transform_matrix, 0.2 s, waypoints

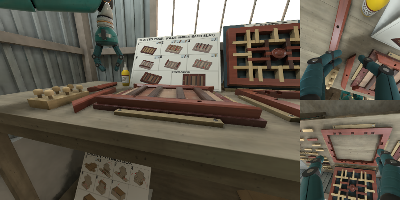R 370 -371 203, 29 -17 -94, 2 99 -17, 126, tips 0 -75 146, 12 74 147, -12 74 147. L 584 308 100, -1 1 -100, 35 -94 -1, 40, tips 0 29 145, 12 -28 147, -12 -28 146. Base. Head 14 17. Camera 181 23 95, 93 23 -30, 25 -97 0
right matrix: -0.956 0.019 0.293 0.370 -0.032 0.985 -0.169 -0.371 -0.292 -0.171 -0.941 0.203; gripper: 0.126; thumb: 0.000 -0.075 0.146; index: 0.012 0.074 0.147; middle: -0.012 0.074 0.147
left matrix: 0.938 0.345 -0.007 0.584 0.345 -0.938 0.013 0.308 -0.002 -0.015 -1.000 0.100; gripper: 0.040; thumb: 0.000 0.029 0.145; index: 0.012 -0.028 0.147; middle: -0.012 -0.028 0.146
base: 0.000 0.000 0.000
head: 0.248 0.300

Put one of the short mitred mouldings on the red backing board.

right matrix: -0.956 0.019 0.292 0.370 -0.033 0.985 -0.170 -0.371 -0.291 -0.172 -0.941 0.202
left matrix: 0.987 0.160 -0.006 0.618 0.160 -0.987 0.023 0.353 -0.002 -0.024 -1.000 0.096; middle: -0.012 -0.027 0.146
